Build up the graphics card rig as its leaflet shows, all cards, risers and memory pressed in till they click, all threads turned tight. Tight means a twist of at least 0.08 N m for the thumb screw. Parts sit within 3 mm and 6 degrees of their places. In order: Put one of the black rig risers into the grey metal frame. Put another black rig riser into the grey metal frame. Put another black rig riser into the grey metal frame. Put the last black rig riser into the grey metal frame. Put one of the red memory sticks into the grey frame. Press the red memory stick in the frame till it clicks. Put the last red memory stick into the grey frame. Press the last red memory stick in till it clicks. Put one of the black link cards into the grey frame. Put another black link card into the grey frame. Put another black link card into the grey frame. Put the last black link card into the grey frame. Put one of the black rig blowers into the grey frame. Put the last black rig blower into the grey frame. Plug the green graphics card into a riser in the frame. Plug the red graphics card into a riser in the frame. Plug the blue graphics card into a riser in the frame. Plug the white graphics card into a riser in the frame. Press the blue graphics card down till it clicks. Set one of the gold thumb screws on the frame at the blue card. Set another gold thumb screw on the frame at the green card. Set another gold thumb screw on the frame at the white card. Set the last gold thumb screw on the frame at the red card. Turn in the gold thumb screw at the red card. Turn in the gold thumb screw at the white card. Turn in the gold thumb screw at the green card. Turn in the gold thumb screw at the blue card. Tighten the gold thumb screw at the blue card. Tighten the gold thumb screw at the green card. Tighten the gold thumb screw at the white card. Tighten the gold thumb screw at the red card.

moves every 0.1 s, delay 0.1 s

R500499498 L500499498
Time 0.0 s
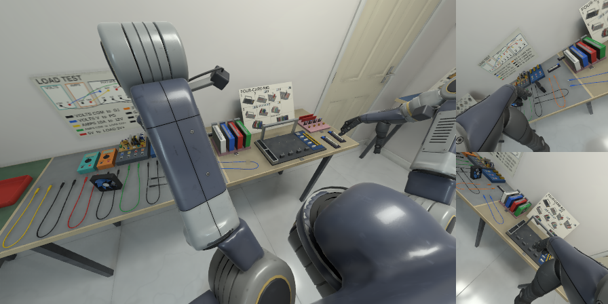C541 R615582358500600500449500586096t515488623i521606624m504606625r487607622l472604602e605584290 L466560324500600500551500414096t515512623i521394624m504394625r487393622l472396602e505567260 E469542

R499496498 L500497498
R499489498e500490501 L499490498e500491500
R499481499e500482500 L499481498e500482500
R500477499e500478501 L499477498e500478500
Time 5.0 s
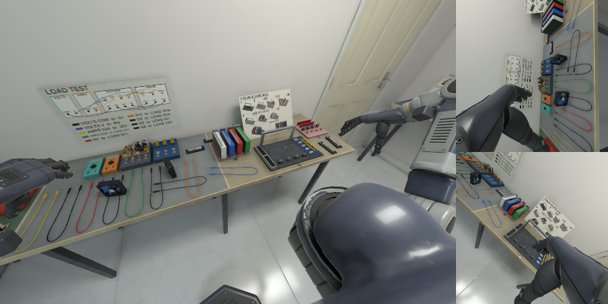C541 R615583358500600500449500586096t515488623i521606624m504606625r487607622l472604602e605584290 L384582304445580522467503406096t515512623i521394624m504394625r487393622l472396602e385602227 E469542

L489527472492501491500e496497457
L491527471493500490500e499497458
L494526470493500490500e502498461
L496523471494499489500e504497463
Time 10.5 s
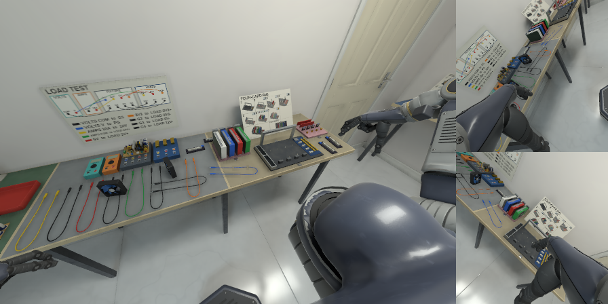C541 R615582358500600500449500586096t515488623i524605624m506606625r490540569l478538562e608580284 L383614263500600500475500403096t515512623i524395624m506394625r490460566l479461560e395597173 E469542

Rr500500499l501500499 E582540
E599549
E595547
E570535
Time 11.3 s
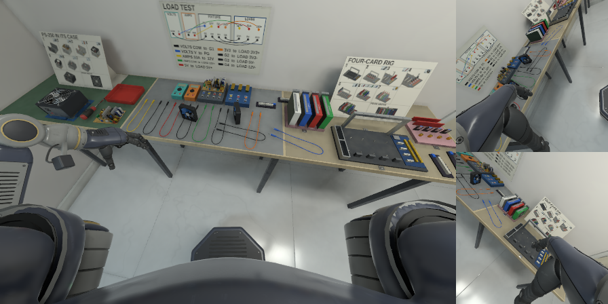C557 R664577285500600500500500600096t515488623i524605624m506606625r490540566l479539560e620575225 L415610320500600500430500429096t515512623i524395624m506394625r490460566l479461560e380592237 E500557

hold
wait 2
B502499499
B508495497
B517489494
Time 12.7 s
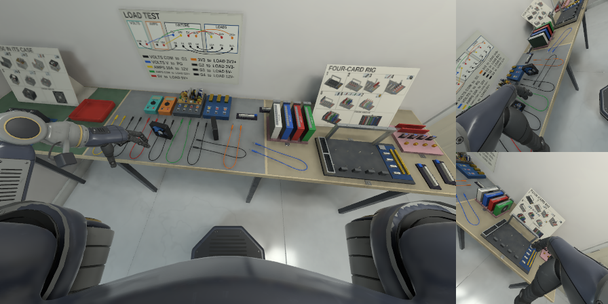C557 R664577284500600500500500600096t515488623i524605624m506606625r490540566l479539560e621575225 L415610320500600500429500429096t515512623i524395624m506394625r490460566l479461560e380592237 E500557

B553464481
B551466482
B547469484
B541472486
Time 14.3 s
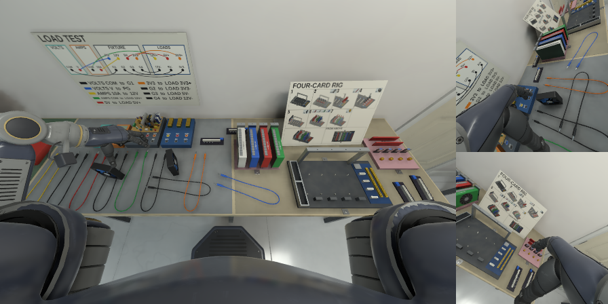C557 R664578284500600500500500600096t515488623i524605624m506606625r490540566l479539560e620575224 L415610320500600500429500429096t515512623i524395624m506394625r490460566l479461560e380592237 E500557

L511503501t500498501i500504501m500502500
L525507505t500495501i500508501m500505500
L537510510t500496501
L544512514t500493501i500505500m500505500e501505525
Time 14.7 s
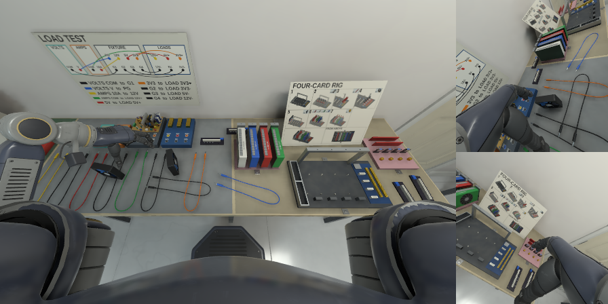C557 R664577284500600500500500600096t515488623i524605624m506606625r490540566l479539560e620575225 L421611322500600500429499429096t515510624i524399625m506396625r490460566l479461560e381594240 E500557

L545513517t500494500i500505500m500505500e502503531
L544512520t500494500i500505500m500505500e504504536
L543512522t500496500i500505500m500505500e507504539
L542513524t500495500i500505500m500505500e510504541
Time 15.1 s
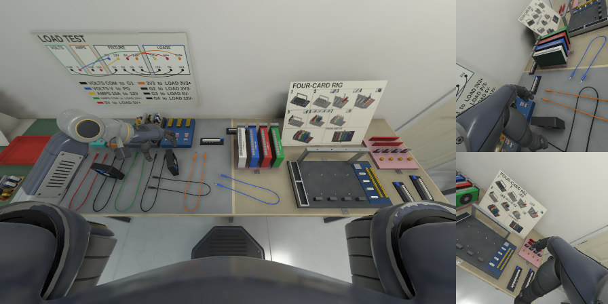C557 R664577284500600500500500600096t515488623i524605624m506606625r490540566l479539560e620575225 L440617329499600499429499430083t515502624i524406625m506402625r490460566l479461560e382595254 E500557

L541513526t500494500i500505500m500505500e513503542
L540513527i500505500m500505500e516502541
L539513528t500495500i500505500m500505500e519501540
L537513530t500495500i500505500m500505500e522500539
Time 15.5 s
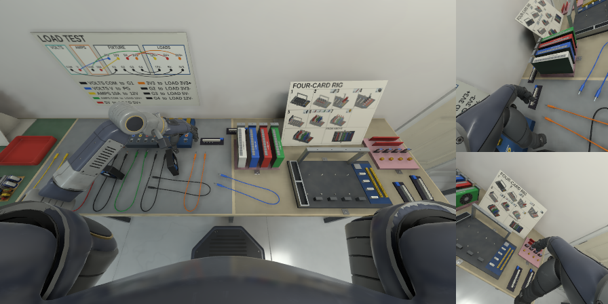C557 R664577284500600500500500600096t515488623i524605624m506606625r490540566l479539560e620575225 L459623341499600499429499430071t515496624i524412625m506408625r490460566l479461560e387596273 E500557

L536513532t500495500i500505500m500505500e524499537
L535512533t500495500i500505500m501505500e527498536
L534512534t500495500i500505500m501505500e529497534
L533513535t500495500i500505500m500505500e530496531
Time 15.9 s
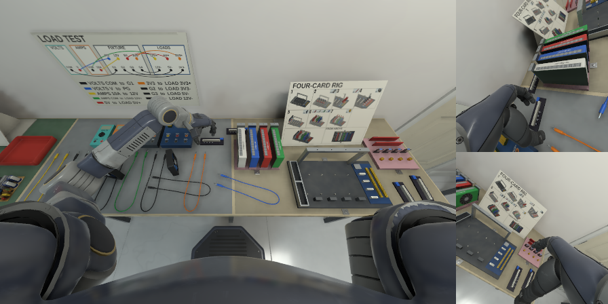C557 R664578284500600500500500600096t515488623i524605624m506606625r490540566l479539560e620575224 L476629355499600499429499430060t515491624i524419625m506414625r490460566l479461560e398595290 E500557

L532513536t500496500i500505500m500505500e532494529
L531512537t500496500i500505500m500505500e534493527
L529511536t500496500i500505500m500505500e536493524
L526511535t500496500i500505500m500505500e536493520
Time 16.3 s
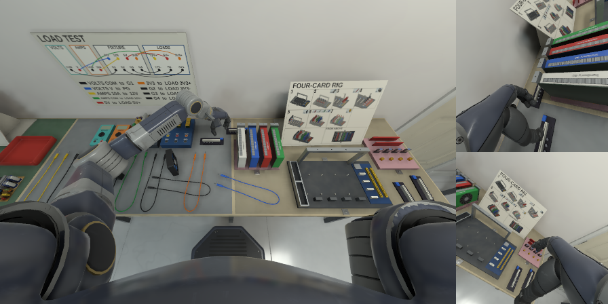C557 R664577284500600500500500600096t515488623i524605624m506606625r490540566l479539560e620575224 L491635371499600499429499430048t515486624i524425625m506420625r490460566l479461560e413592304 E500557

L523513531t500496500i500505500m500505500e535494516
L519516526t500496500i500505500m500505500e532495512
L511520518t500496500i500505500m500505500
L503521509t500496500i500505500m500505500
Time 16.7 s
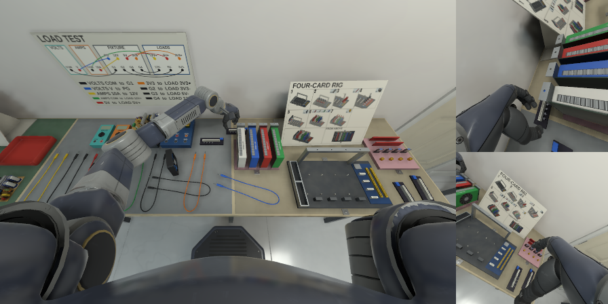C557 R664578284500600500500500600096t515488623i524605624m506606625r490540566l479539560e620575224 L503641384499600499429499430037t515481624i524431625m506427625r490460566l479461560e429590311 E500557

L499513503t500496500i500505500m500505500
L498503500t499496500i500505500m500505500
Lt499496500i500505500m500505500
Lt500495500i500505500m500505500
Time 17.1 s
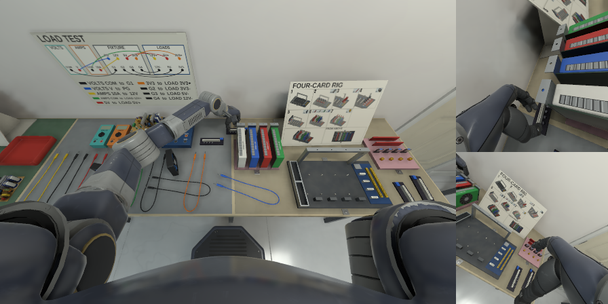C557 R664577284500600500500500600096t515488623i524605624m506606625r490540566l479539560e620575224 L504648387499600500429499430027t515476624i524437626m506433625r490460566l479461560e433591312 E500557

Lt500495500i500506500m500505500
Lt500495500i500506500m500505500
Lt500495500i500506500m500505500
Lt500495500i500506500m500505500
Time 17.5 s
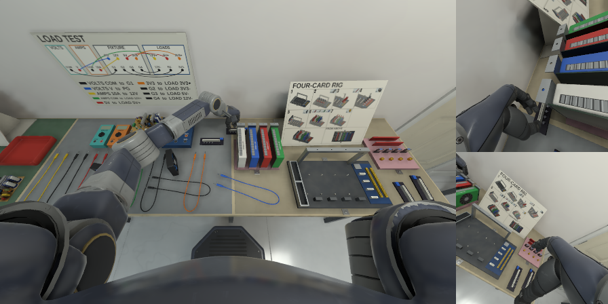C557 R664578284500600500500500600096t515488623i524605624m506606625r490540566l479539560e620575224 L504647387499600500429499429015t515471624i524444626m506439625r490460566l479461560e433591312 E500557

Lt500495500m500505500
Lt500495500m500505500
Lt500495500m500505500
Lt500495500m500505500
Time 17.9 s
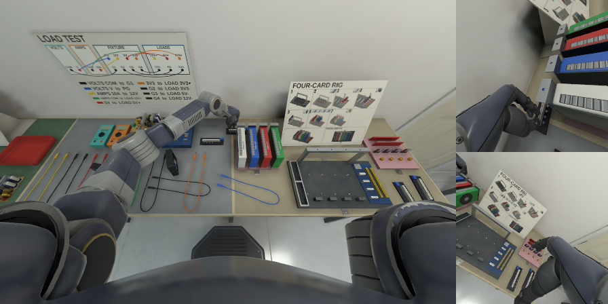C557 R664577284500600500500500600096t515488623i524605624m506606625r490540566l479539560e620575224 L504647387500600500429500429003t515465624i524449626m506445626r490460566l479461560e433591312 E500557

L498502502500501499500t500495500
L498508508501504499500t500495500
L498513509501505499500t500494498i499503498m500503498l500500499
L499514504t501484494i498508497m499507496r500499498l500500498
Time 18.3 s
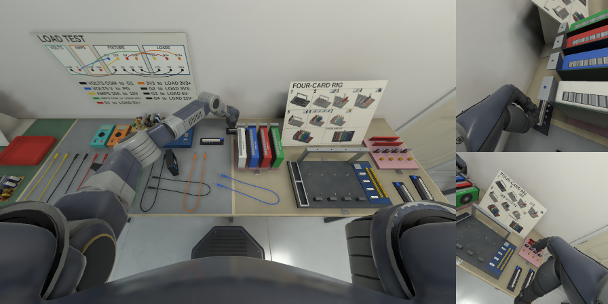C557 R664577284500600500500500600096t515488623i524605624m506606625r490540566l479539560e620575224 L503649389500600500427500431000t515460625i524449626m506449626r490460566l479461560e434591312 E500557

L499510501500501500500t502480491i497510495m499509494r500500497l501500497
L499504499t502485494i498507497m499507496l501499497
Lt501495498i499503499m500503499r500500497l501499497
Lt500499499i500501500m499500500r500500497
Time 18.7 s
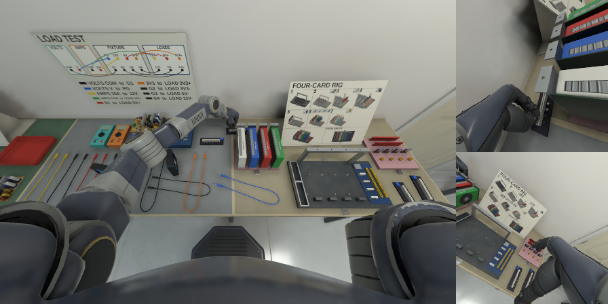C557 R664577284500600500500500600096t515488623i524605624m506606625r490540566l479539560e620575224 L503654390501600500425501433000t515457623i524451625m507451624r490460563l479461557e437592312 E500557

Ll500500498
Lr500499498l500499498
L499500499
Lt501497499l500499500
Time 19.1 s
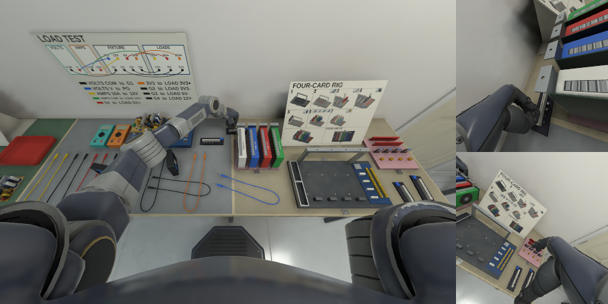C557 R664577284500600500500500600096t515488623i524605624m506606625r490540566l479539560e620575224 L503654390501600500425501433000t515458623i524450625m506450625r490460560l479460554e437592312 E500557

L499500499r500499500
L499500499l500500501
L499501499r500500501
L496501499
L491501498m501502499
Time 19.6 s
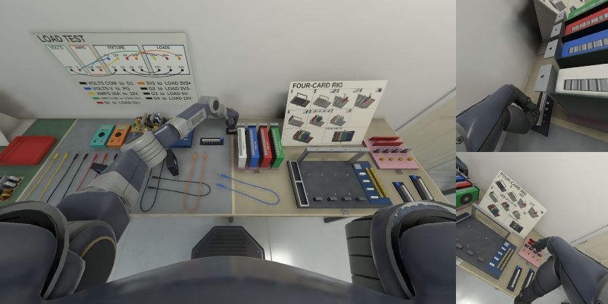C557 R664577284500600500500500600096t515488623i524605624m506606625r490540566l479539560e620575224 L503654390501600500425501433000t515458624i524450625m506450625r490459560l478459555e438593312 E500557

L486501499t502482493i497509496m500509496
L484501499t504467482i494517491m499516490r500500499l501500499
L484501499t506460474i493521488m497519487r500499498l501500498
L485501499t506462475i493520489r500499497l500499498
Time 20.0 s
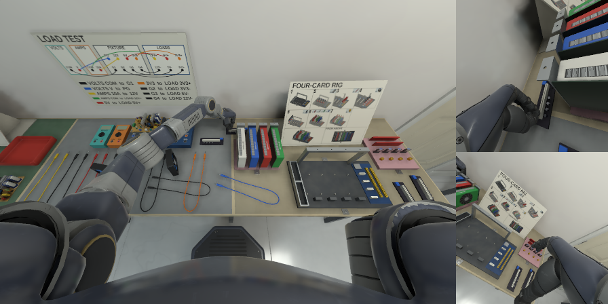C557 R664577284500600500500500600096t515488623i524605624m506606625r490540566l479539560e620575224 L499654390501600500425501433000t516456623i524451625m506452624r490459560l478459555e434594311 E500557

L486501498t506465477l500499498
L486499499r500499498l500499498
L486500499t505471483i494516492m498514491r500499497l500499498
L486500499t503479488i496512494m498510494l500499498
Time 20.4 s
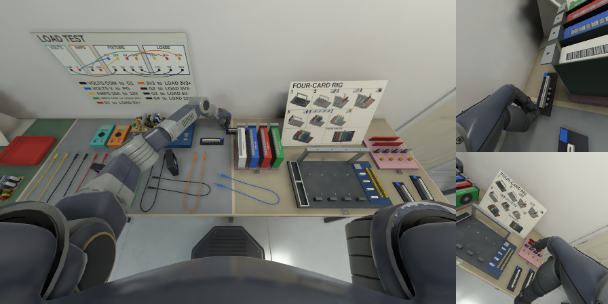C557 R664577284500600500500500600096t515488623i524605624m506606625r490540566l479539560e620575224 L493655390501600500425501433000t515452622i524452625m506453623r490458558l478458552e431595309 E500557

L486500499t501487493i498508497m498506497r499499498l500499498
L486500499t499495497i498503499m498502499r499499498
L486500499t498503500i498498501m497498501r499499498l500499498
L486500499t499505501r500500501l500501501
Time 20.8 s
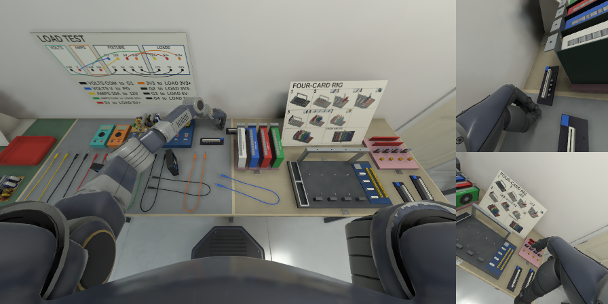C557 R664577284500600500500500600096t515488623i524605624m506606625r490540566l479539560e620575224 L487655390501600500425501433000t516452621i526452625m504453624r490457555l478457550e427596308 E500557

L486501499r500501503l501502503
L486501499m500498501r500501504l501502504
L486500499r500501504l501502503
L487500499l501501502
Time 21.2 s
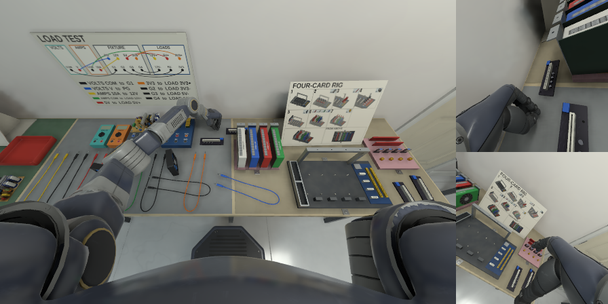C557 R664577284500600500500500600096t515488623i524605624m506606625r490540566l479539560e620575224 L481656390501600500425501433000t515455622i525449626m504452624r490458557l478459552e425597306 E500557

L490500499r500501502l501501502
hold
hold
Lt500503500
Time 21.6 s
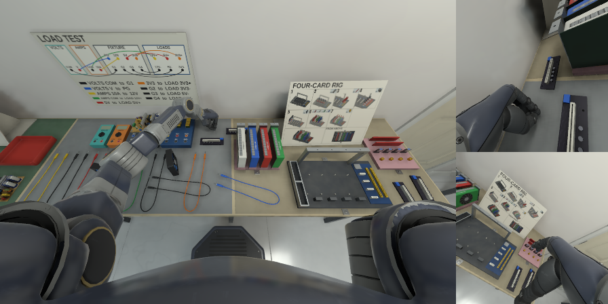C557 R664577284500600500500500600096t515488623i524605624m506606625r490540566l479539560e620575224 L477656390501600500425501433000t515455622i525449626m504451624r490459560l479460555e423597305 E500557

L499499499
L502497499500497500500t500504500i500499500m499497501r500500501
L509492498500491500500t499509501i502494501m500491502r500500502l500500502
L515488497500486500500t500514502i501489501m500485502l501502503
L518487498500483500500t500514502i500486501m501485501r500500502
